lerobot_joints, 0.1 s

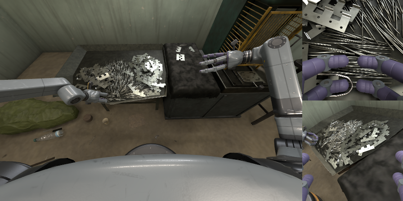R joints 12 53 11 101 109 -81 54, 653 -347 247, 37 82 -44, 82 -51 -27, 151, tips 22 -87 176, 22 87 176, -22 87 176, -22 -87 176. L joints -38 110 5 111 -113 19 -53, 589 357 15, 57 -13 -81, -24 -97 -1, 13, tips 22 16 156, 22 -16 156, -22 -15 155, -22 15 155. Torso joints 346. Camera 121 -3 636, 56 -2 -83, -3 -100 0
{"right_j1.pos": 11.6, "right_j2.pos": 52.8, "right_j3.pos": 10.7, "right_j4.pos": 101.3, "right_j5.pos": 109.0, "right_j6.pos": -80.6, "right_j7.pos": 54.0, "right_grip.pos": 100, "right_thumb_x.pos": 22.1, "right_thumb_y.pos": -87.4, "right_thumb_z.pos": 176.0, "right_index_x.pos": 22.1, "right_index_y.pos": 87.2, "right_index_z.pos": 176.1, "right_middle_x.pos": -22.1, "right_middle_y.pos": 87.2, "right_middle_z.pos": 176.1, "right_ring_x.pos": -22.1, "right_ring_y.pos": -87.2, "right_ring_z.pos": 176.1, "left_j1.pos": -38.4, "left_j2.pos": 109.8, "left_j3.pos": 4.8, "left_j4.pos": 111.1, "left_j5.pos": -113.5, "left_j6.pos": 18.7, "left_j7.pos": -53.2, "left_grip.pos": 8, "left_thumb_x.pos": 22.1, "left_thumb_y.pos": 16.0, "left_thumb_z.pos": 156.0, "left_index_x.pos": 22.1, "left_index_y.pos": -15.7, "left_index_z.pos": 155.8, "left_middle_x.pos": -22.1, "left_middle_y.pos": -15.3, "left_middle_z.pos": 155.0, "left_ring_x.pos": -22.1, "left_ring_y.pos": 15.4, "left_ring_z.pos": 155.3, "t1.pos": 346.4}

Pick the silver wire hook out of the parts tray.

{"right_j1.pos": 11.7, "right_j2.pos": 52.8, "right_j3.pos": 10.6, "right_j4.pos": 101.2, "right_j5.pos": 109.0, "right_j6.pos": -80.6, "right_j7.pos": 54.1, "right_grip.pos": 100, "right_thumb_x.pos": 22.1, "right_thumb_y.pos": -87.4, "right_thumb_z.pos": 176.0, "right_index_x.pos": 22.1, "right_index_y.pos": 87.2, "right_index_z.pos": 176.1, "right_middle_x.pos": -22.1, "right_middle_y.pos": 87.2, "right_middle_z.pos": 176.1, "right_ring_x.pos": -22.1, "right_ring_y.pos": -87.2, "right_ring_z.pos": 176.1, "left_j1.pos": -39.0, "left_j2.pos": 109.5, "left_j3.pos": 5.0, "left_j4.pos": 110.9, "left_j5.pos": -113.8, "left_j6.pos": 18.4, "left_j7.pos": -53.1, "left_grip.pos": 7, "left_thumb_x.pos": 22.1, "left_thumb_y.pos": 14.0, "left_thumb_z.pos": 156.0, "left_index_x.pos": 22.1, "left_index_y.pos": -13.9, "left_index_z.pos": 155.9, "left_middle_x.pos": -22.1, "left_middle_y.pos": -14.4, "left_middle_z.pos": 156.1, "left_ring_x.pos": -22.1, "left_ring_y.pos": 14.4, "left_ring_z.pos": 156.3, "t1.pos": 346.0}
